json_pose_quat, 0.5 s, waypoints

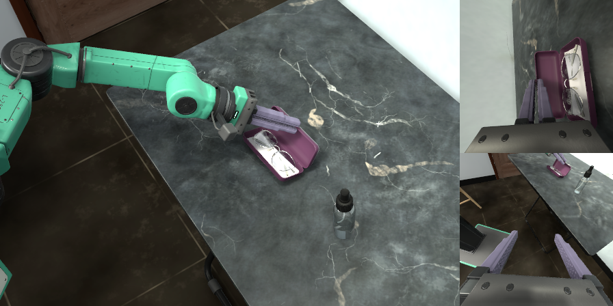R 485 -38 129, -16 75 -64, 98 22 2, 80. L 504 567 67, 82 25 -52, -39 -43 -81, 5. Camera 705 -246 1064, -24 57 -78, 96 25 -12
{"right": {"position": [0.485, -0.038, 0.129], "rotation": [0.324, -0.564, -0.710, -0.270], "gripper": 0.080}, "left": {"position": [0.504, 0.567, 0.067], "rotation": [0.345, -0.771, 0.408, -0.347], "gripper": 0.005}}

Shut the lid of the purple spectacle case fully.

{"right": {"rotation": [0.323, -0.564, -0.710, -0.270]}, "left": {"position": [0.490, 0.556, 0.073], "rotation": [0.439, -0.710, 0.409, -0.368], "gripper": 0.006}}
